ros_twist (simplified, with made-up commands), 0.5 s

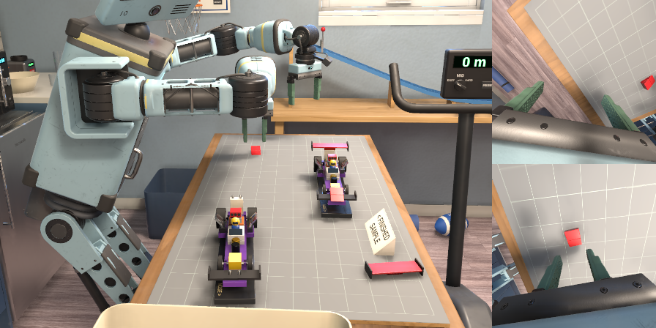R 421 66 66, 0 0 -100, 100 -1 0, 46. L 604 261 143, 0 0 -100, -80 -59 0, 110. Base. Camera 334 -1452 528, 4 94 -34, 100 -4 -1

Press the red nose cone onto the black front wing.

right_twist: {linear: {x: 0.007, y: 0.054, z: -0.025}, angular: {x: 0.00, y: 0.00, z: 0.00}}
right_gripper: {position: 0.046}
left_twist: {linear: {x: 0.000, y: 0.000, z: 0.000}, angular: {x: 0.00, y: 0.00, z: 0.00}}
left_gripper: {position: 0.110}
cmd_vel: {linear: {x: 0.000, y: 0.000}, angular: {z: 0.000}}
